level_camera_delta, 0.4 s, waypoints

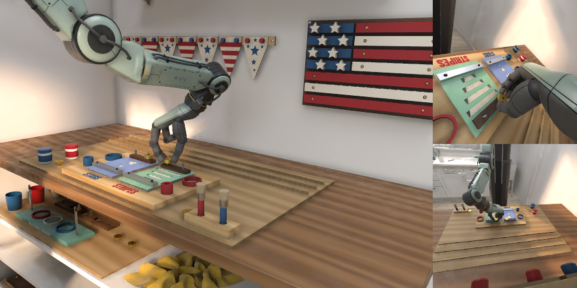R -131 312 1076, -2 100 1, -95 -3 30, 18, tips 20 38 148, 30 74 149, 8 75 149, -13 52 67. Base. Camera 380, 0 24 97, 100 -2 0

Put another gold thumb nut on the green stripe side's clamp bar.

R500501499500571499485t502513496i498493498m500493498r500500500 B500500500
